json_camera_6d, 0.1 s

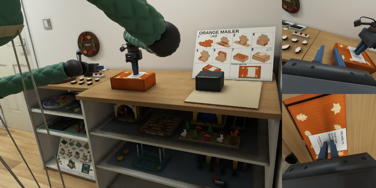R -29 -123 1317, 11 93 35, 45 -36 82, 10. L -236 -148 1290, 43 -13 89, 90 4 -43, 31. Base. Camera 400, -9 -94 -33
{"right": {"position": [-0.029, -0.123, 1.317], "rotation": [-0.888, -0.069, 0.454, 0.447, -0.363, 0.818], "gripper": 0.010}, "left": {"position": [-0.236, -0.148, 1.290], "rotation": [-0.021, -0.991, -0.135, 0.901, 0.040, -0.431], "gripper": 0.031}, "base": [0.000, 0.000, 0.000]}

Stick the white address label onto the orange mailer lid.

{"right": {"position": [-0.028, -0.129, 1.314], "rotation": [-0.888, -0.070, 0.454, 0.447, -0.364, 0.817], "gripper": 0.047}, "left": {"position": [-0.236, -0.148, 1.291], "rotation": [-0.022, -0.990, -0.137, 0.902, 0.039, -0.431], "gripper": 0.031}, "base": [0.000, 0.000, 0.000]}
